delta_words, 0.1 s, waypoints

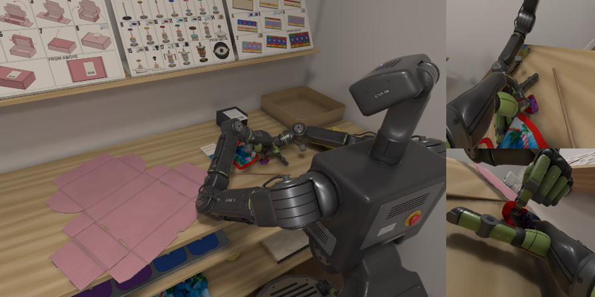R 173 751 994, -46 88 -10, -86 -47 -20, 96, tips 122 2 32, 24 129 112, 5 140 114, -15 129 111, -33 116 94. L 192 673 936, 24 95 21, -91 29 -29, 0, tips 22 -39 124, 21 -50 113, 5 -38 67, -10 -38 58, -21 -38 55. Base. Camera 1466, 1 57 82, 100 -2 0

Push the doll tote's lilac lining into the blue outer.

R down 2 away 1 tipright 1 close 1t500500499i500498502m499500500r500499501l500500500 L left 2 down 3 near 4 tipnear 1 tipleft 1t501476489i499514490m500500499r500500500l501501501 B500500500
